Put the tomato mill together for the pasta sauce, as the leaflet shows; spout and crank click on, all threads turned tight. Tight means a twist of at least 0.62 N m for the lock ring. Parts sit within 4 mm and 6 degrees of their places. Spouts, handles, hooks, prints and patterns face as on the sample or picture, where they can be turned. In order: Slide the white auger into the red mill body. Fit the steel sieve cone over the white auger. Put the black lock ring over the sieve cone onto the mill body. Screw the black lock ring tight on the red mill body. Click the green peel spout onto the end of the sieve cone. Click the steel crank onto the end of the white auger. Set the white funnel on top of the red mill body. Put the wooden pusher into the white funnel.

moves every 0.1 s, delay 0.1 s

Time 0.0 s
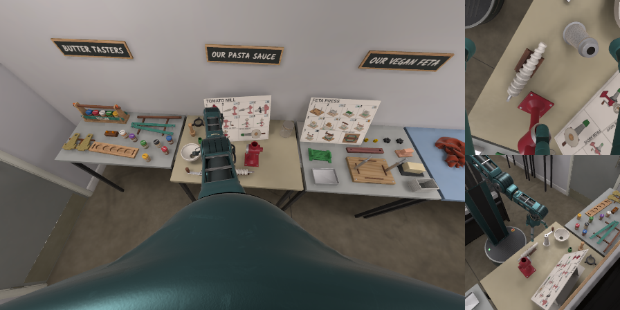C560 R479694356500600500499500600148t500416653i573542653m427542653e488611313

hold
R501500501500502500500t500506500i495497500m505497500
R502500502500505501500t500512500i490494500m510494500
R503500503501510503500t500511500i490494500m510494500
R505500505501516504500t500509500i491495500m509495500
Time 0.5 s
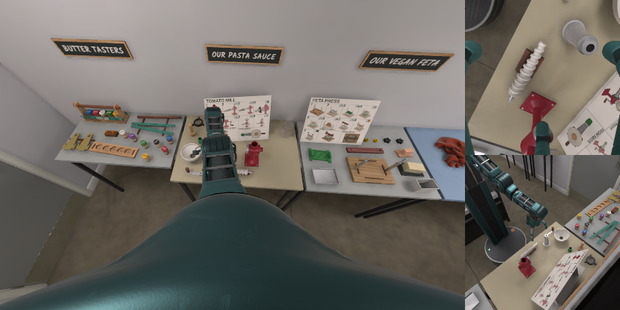C560 R479693357499600500504500600133t500425653i565538653m435538653e489610314

R506500506501521504500t500506500i491495500m509495500
R508498508501525504500t500505500i491495500m509495500
R508499508501528504500t500505500i491495500m509495500
R508498508501529503500t500507500i491495500m509495500
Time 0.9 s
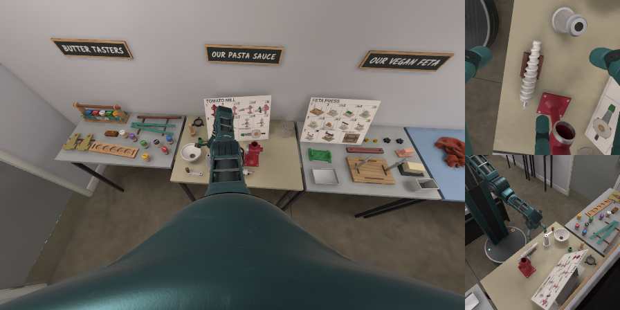C560 R482693360494600503537499593111t500433653i554531653m446531653e494613312

R508495506501529500500t500508500i491495500m509495500
R509491505500528498500t500508500i496498500m504498500
R509487502499529498500t500508500i497498500m503498500
R510482501499529498500t500499500i499500500m501500500
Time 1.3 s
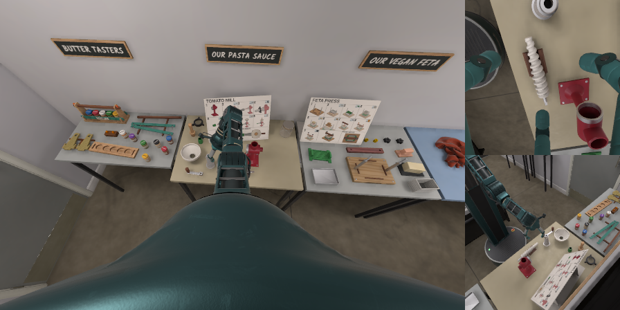C560 R486690363496600506573499568092t500443653i546527653m454527653e499620307

R512478498498529498500t500505500i487492498m513492498
R514474497498529499500t500500499i499499500m501499500
R515471496497529501500t500504500
R515469495497529503500t500503500
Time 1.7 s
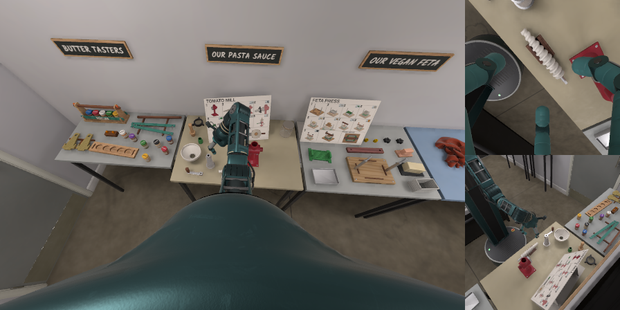C560 R491680362500600504596499530081t500446652i540523652m460523652e502627299

R516467495497528504500t500503500
R516467495497528505500
R515470496497526505500
R513474496497522504500
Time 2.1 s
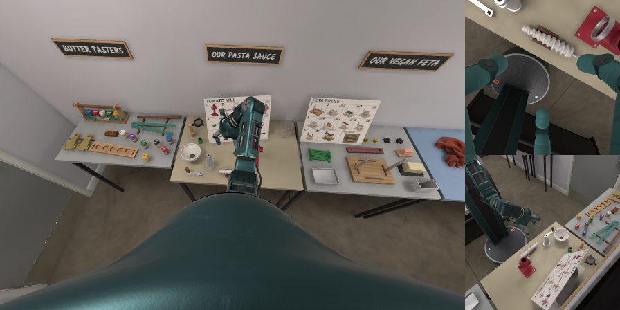C560 R498665359494600501599506487085t500449653i544525653m456525653e507630295

R509480497498516503500
R506486498499511502500
R503492499499507501500
hold
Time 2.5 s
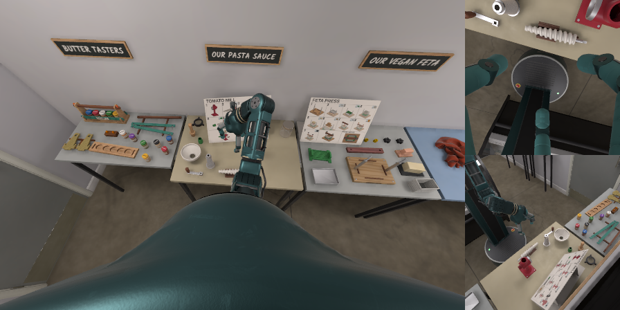C560 R501657358490600500593509465085t500449653i544525653m456525653e510631294

hold
hold
R500501500
R500505500e500505500
R500510499e500511500
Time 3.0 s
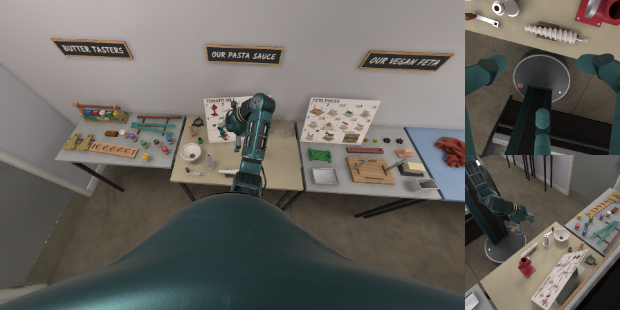C560 R502657358490600500593509464085t500449653i544525653m456525653e510631294

R500514499e500515500
R500518500e500518500
R500522501e500521499
R500525500e500522498
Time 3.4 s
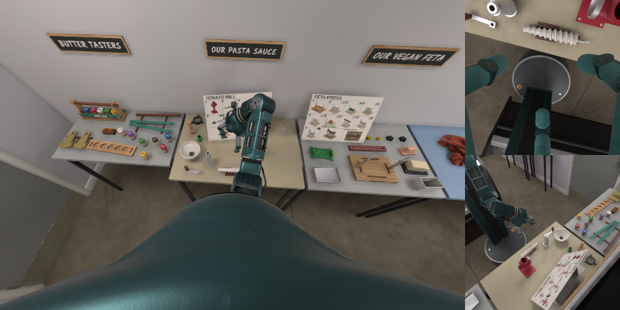C560 R502657358490600500593509464085t500449653i544525653m456525653e510630294

R500524500e500521498
R500521500e500520499
R500520500e500520500
R500520500e500520500
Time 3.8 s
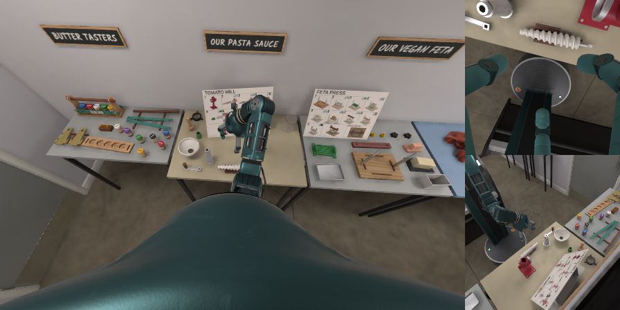C560 R502659358490600500593509464085t500449653i544525653m456525653e510630293

R500519500e500520500
R500519500e500520500
R500519500e500520500
R500520500e500520500
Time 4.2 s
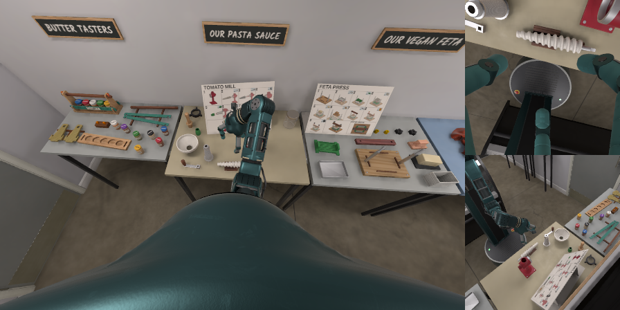C560 R502659358490600500593509464085t500449653i544525653m456525653e510630293

R500520500e500520500
R500520500e500520500
R500519500e500520500
R500520500e500520500
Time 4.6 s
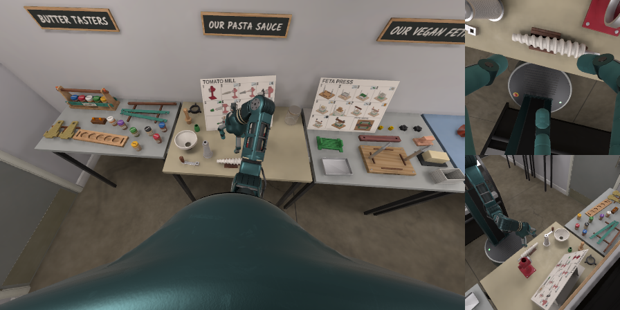C560 R502659358490600500593509464085t500449653i544525653m456525653e510630293

R500519500e500520500
R500519500e500520500
R500519500e500520500
R500521500e500520500
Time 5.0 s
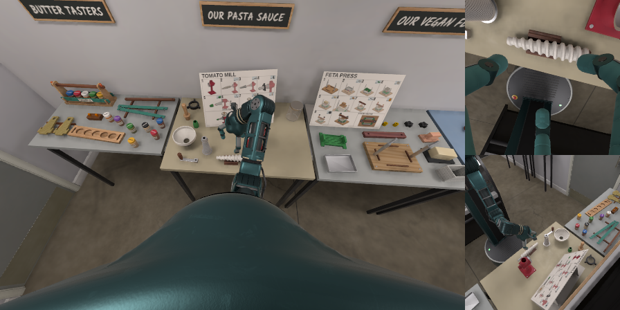C560 R502659358490600500593509464085t500449653i544525653m456525653e510630293

R500520500e500520500
R500519500e500520500
R500519500e500520500
R500520500e500520500
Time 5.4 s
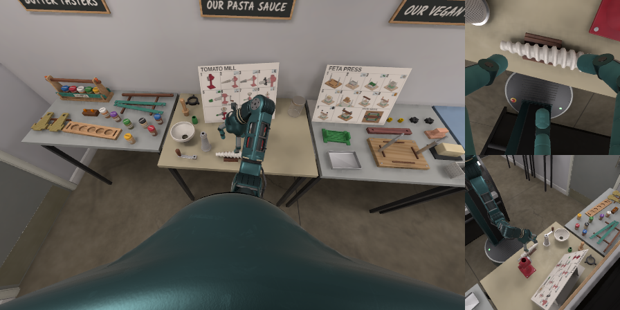C560 R502659358490600500593509464085t500449653i544525653m456525653e510631293

R500519500e500520500
R500516500e500519501
R500511500e500516502
R500506500e500509501
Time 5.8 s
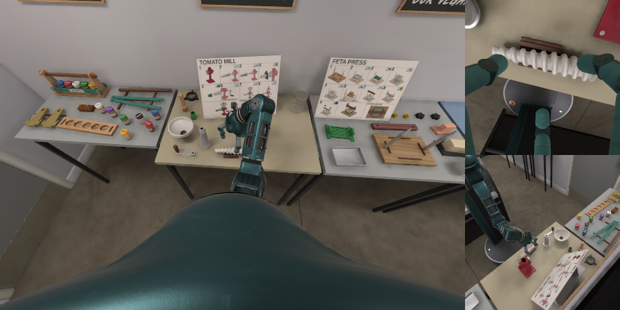C560 R502658358490600500593509464085t500449653i544525653m456525653e510630294

hold
hold
hold
hold
R498505500
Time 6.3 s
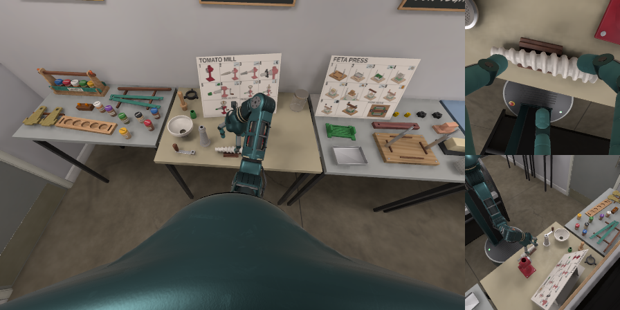C560 R502657358490600500593509464085t500449653i544525653m456525653e510631294

R495510499
R490516499
R488521499
R488524499
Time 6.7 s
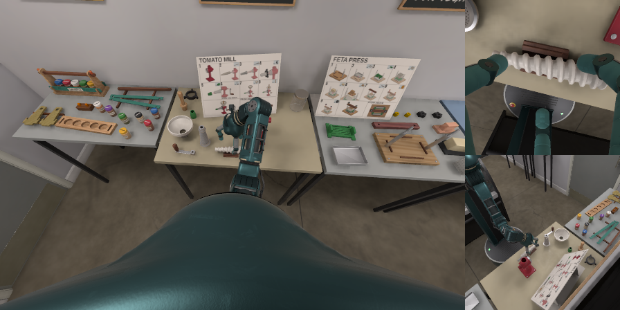C560 R498663358490600500593509464085t500449653i544525653m456525653e508633292

R490524499
R494521499501499500500
R497517500
R499511500
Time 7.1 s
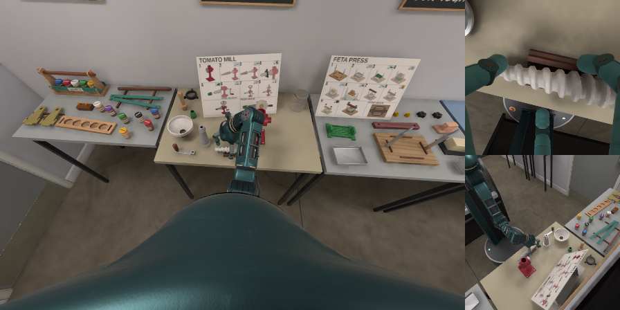C560 R495672357490600500593509465085t500449653i544525653m456525653e507635289

R499507500
hold
hold
hold
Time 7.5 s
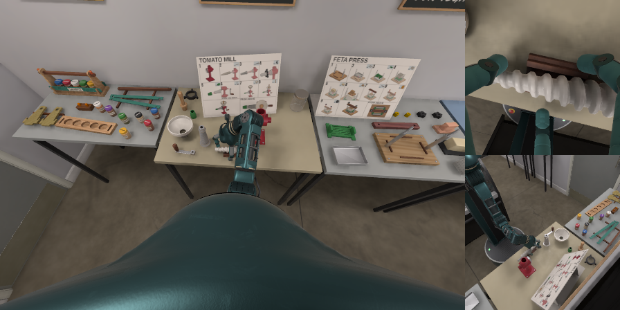C560 R495674358490600500593509465085t500449653i544525653m456525653e506635288

Rt500504500i485491500m514492500
Rm508496504
Rm516491498
Rm517490496
Rt500501500i497498499m518489494
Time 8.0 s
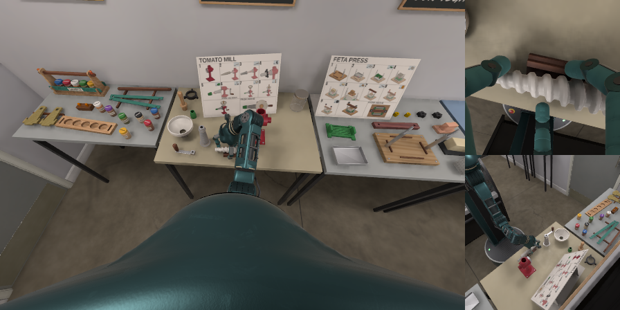C560 R495674358490600501593509465065t500453653i531518653m466519655e506635288

Ri496498499m515492496
Ri496497498m514492496
Rt500501500i494497498m514492495
Rt500502500i494496498
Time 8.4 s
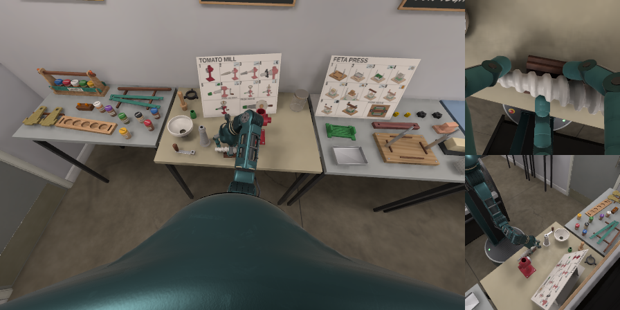C560 R495674358490600501593509465053t500453653i530517653m480512651e506635288

Rt500503499i493496497
Rt500504499i492495497
Rt500504499i491495497
Rt500504500i491495497
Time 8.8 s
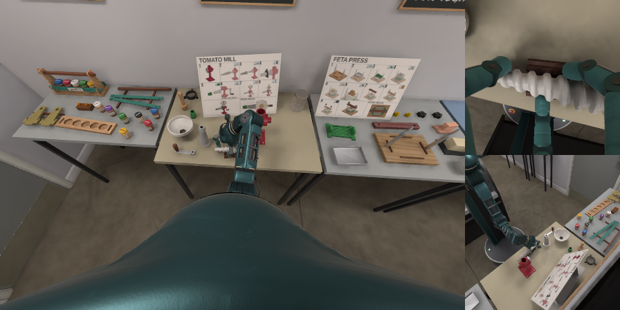C560 R495674358490600501593510465052t500453652i529517652m480511652e506635288

hold
hold
R500497500
R500492501500501500500
R499486505499503500500
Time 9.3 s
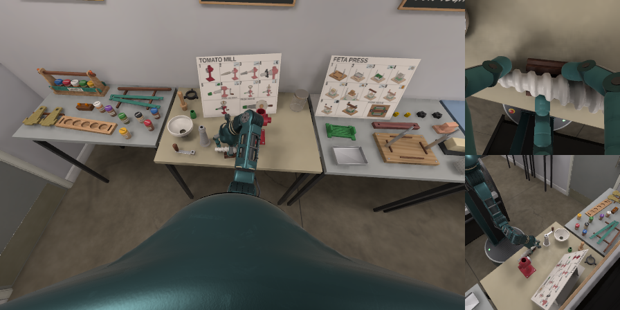C560 R495674357490600500593509465052t500454653i528516652m480512652e506635288

R498482509498505501500
R495478517497509503500
R491476526497512505500
R486477533499512507500
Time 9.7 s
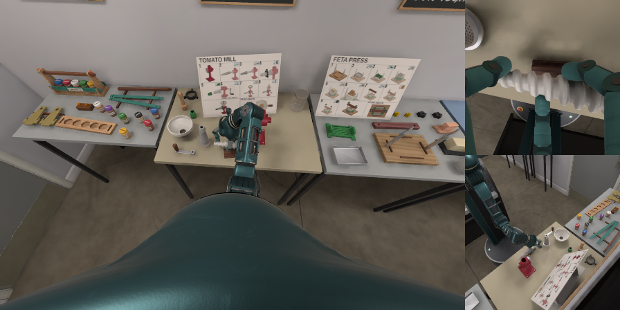C560 R494667362487599499589511457052t500454653i528516652m480512652e507632293

R480478536501509507500
R476477533504503504500
R475477528505496500500
R478479521504492496500
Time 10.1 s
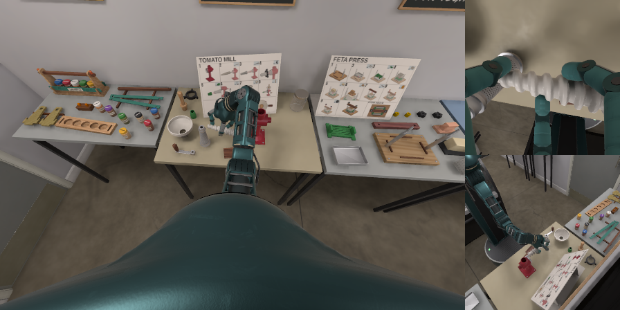C560 R485657377478598501582519446052t500454653i528516652m480512652e505623303

R483481515502490492500
R490486509500491491500
R496490504499494493500
R499495501
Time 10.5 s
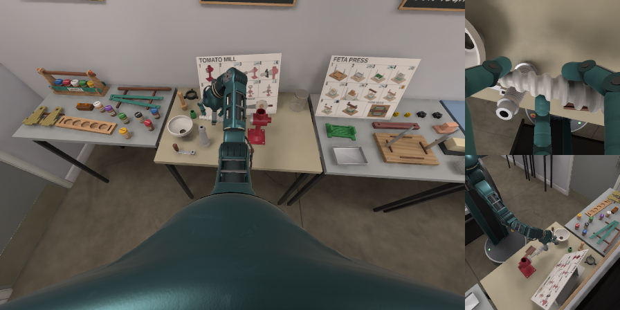C560 R478649384487599502590512458052t500454653i528516652m480512652e500613312

hold
R501499500500500499500
hold
hold
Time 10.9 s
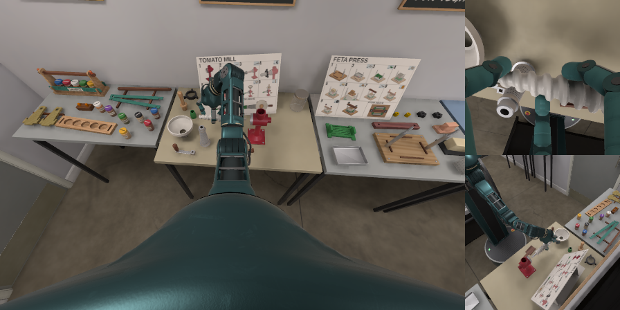C560 R478648384490600501591509460052t500454653i528516652m480512652e499612314

R504499499
R509498499
R516498498
R523498498
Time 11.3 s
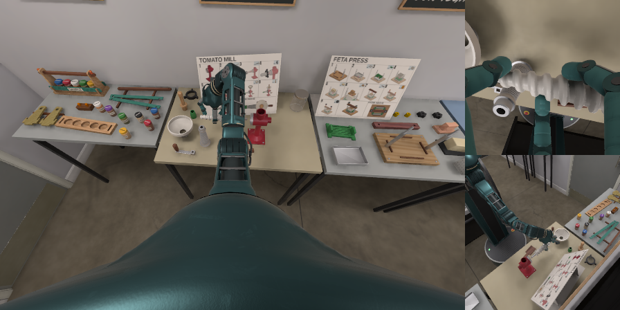C560 R480648384491600501591509460052t500454653i528516652m480512652e500612313

R527499498500501500500
R527499498
R523499498
R518499498
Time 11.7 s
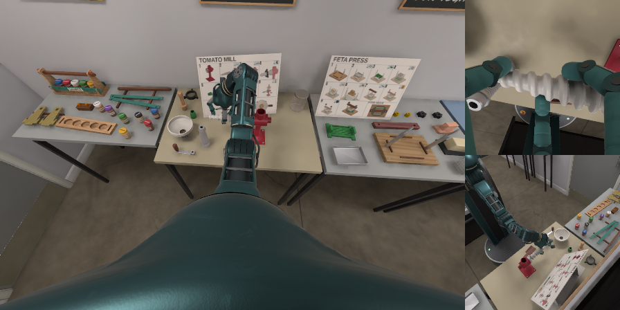C560 R491648383490600501591509459052t500454653i528516652m480512652e506612313

R511499499
R507499500
hold
hold
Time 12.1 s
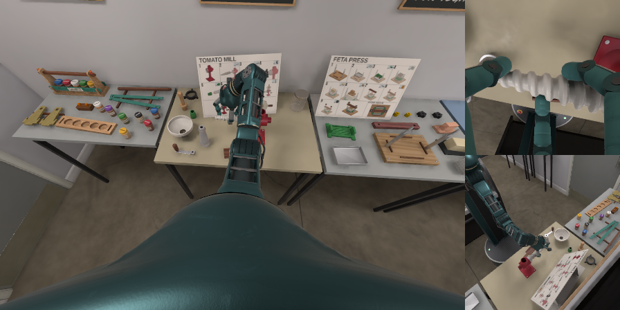C560 R496648383490600501591509459052t500454653i528516652m480512652e509612313

hold
R505499499
R512499498
R520499498
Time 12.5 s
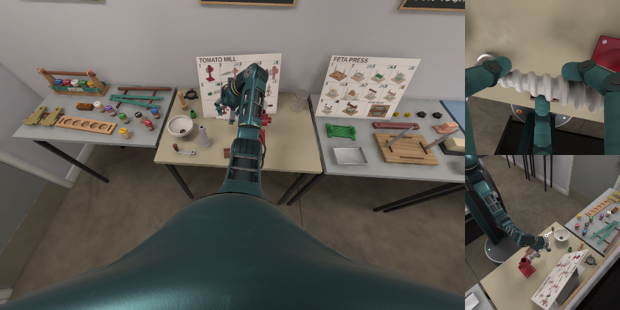C560 R498648383490600501591509459052t500454653i529516652m480511652e510612313

R524499498
R522499498
R518499498
R512499499
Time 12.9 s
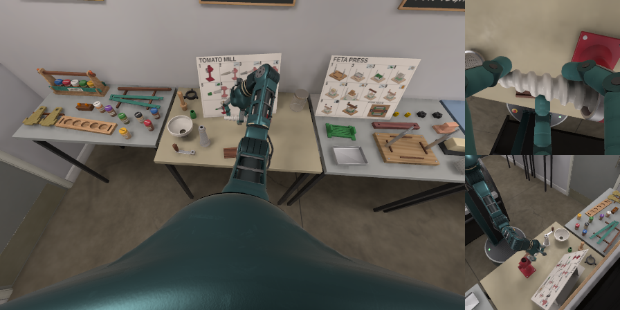C560 R507648382490600501591509459051t500454653i529516652m480511652e514611312

R508499499
R504499499
hold
hold
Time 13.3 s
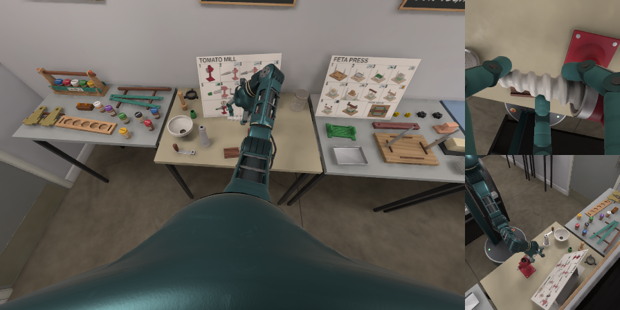C560 R510648382490600501591509460051t500454653i528516652m480512652e516610312

R501500499500500500500t500500499i500500501m507496497
Rt500501500i500500501m501500500
Rt500499500i501500500m499500500
R500500500t500499500i501501499m499501500
Rt500498500i502501499m498501499
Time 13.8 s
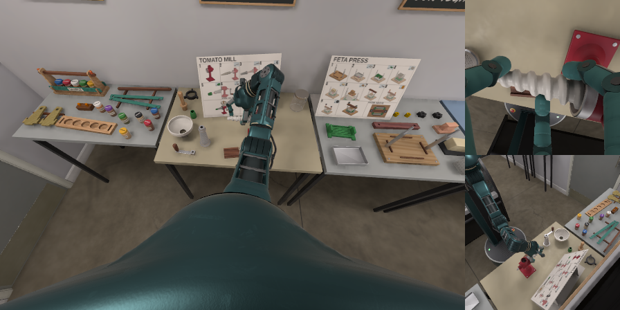C560 R510648382490599501591510460054t500453652i529517653m479512652e516610312

R500499499t500497500i503502499
R500496499t500492500i512507500m489506500
R500492499t500490500i517510500m482511501
R499485499t500494500i517510500m481511501
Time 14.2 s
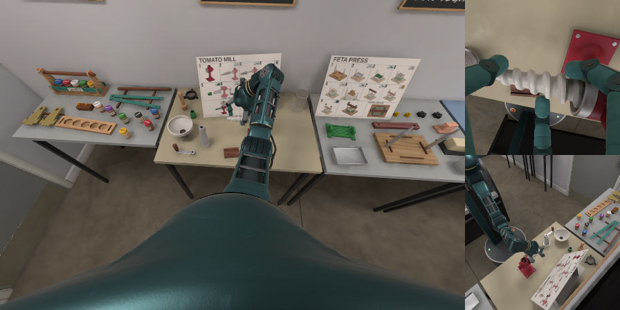C560 R510647382490600501591509460062t500449652i533519652m475514652e516610313

R497480498501501499500t500499500i513508499
R488479496502503498500t500503500i505503500
R477481493503506497500t500504500i497498500
R465487489505509497500t500504500i494497501
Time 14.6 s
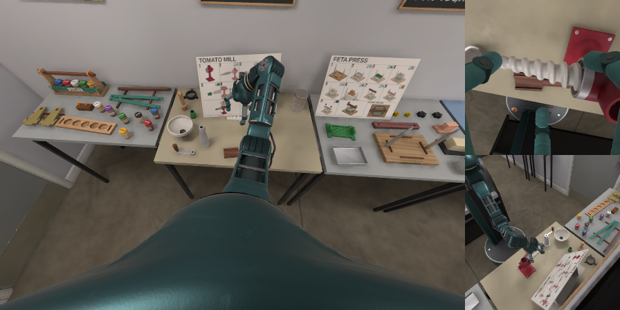C560 R508640381492600503590509458093t500444652i550529652m457525653e514610313

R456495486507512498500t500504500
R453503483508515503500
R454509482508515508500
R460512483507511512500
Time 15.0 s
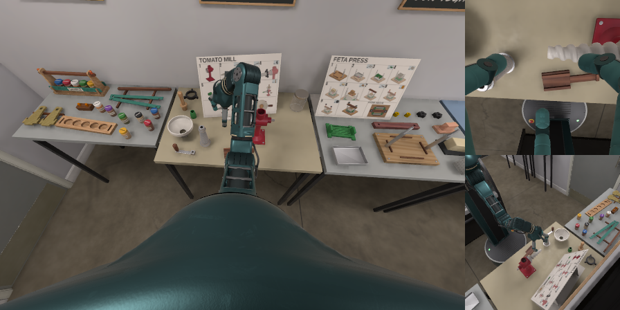C560 R490637376494599514581513443086t500449652i545526653m457525653e504622305

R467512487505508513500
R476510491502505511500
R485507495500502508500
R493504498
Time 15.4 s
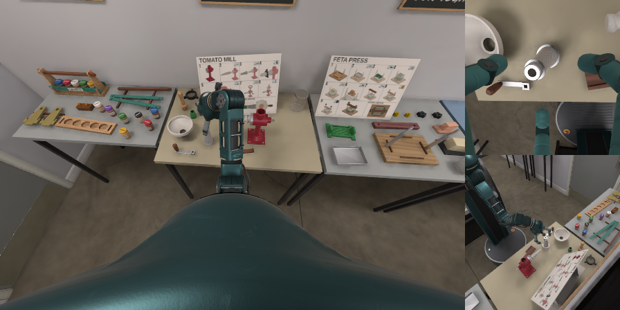C560 R475642370480595523569530434085t500449652i544526653m456525653e498633293

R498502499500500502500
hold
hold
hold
